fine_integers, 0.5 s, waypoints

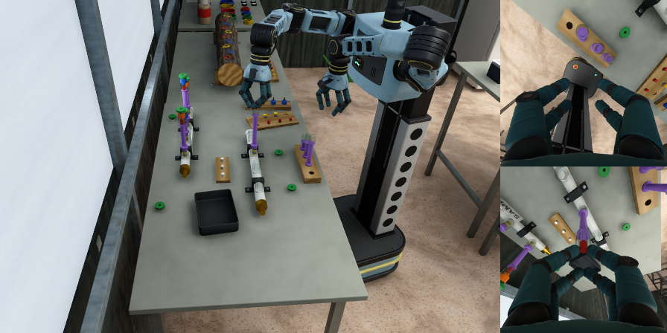R 578 57 261, 17 17 -97, -71 71 0, 8, tips 19 -12 130, 19 12 131, -19 7 128, -19 -7 128. L 306 101 226, 0 0 -100, 38 -92 0, 37, tips 19 27 131, 19 -27 131, -19 -26 131, -19 26 131. Base. Camera 1002 1162 904, -28 -74 -61, -94 34 2
57839,5742,26068,-11157,26896,1371,780,1856,-1196,13044,1857,1204,13088,-1857,700,12818,-1857,-706,12818,30625,10109,22570,30795,6120,61,3698,1878,2651,13057,1857,-2667,13084,-1857,-2643,13115,-1857,2612,13090,0,0,0

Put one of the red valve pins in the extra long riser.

57388,4673,26391,-11365,26891,1368,2492,1856,-2043,13063,1857,2073,13115,-1857,1861,13040,-1857,-1849,13041,30623,10119,22570,30792,6120,60,3729,1877,2646,13061,1857,-2720,13082,-1857,-2625,13105,-1857,2565,13095,-2,5,-1
